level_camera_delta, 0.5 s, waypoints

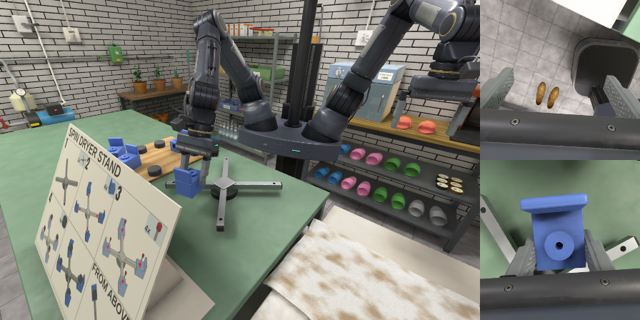R -125 337 499, -16 93 -34, -91 0 41, 52. L 474 183 527, 0 100 0, -92 0 39, 110. Base. Camera 1250, 1 48 88, 100 -2 0

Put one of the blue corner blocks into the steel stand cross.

R570496370499466499490 L500500500 B500500500
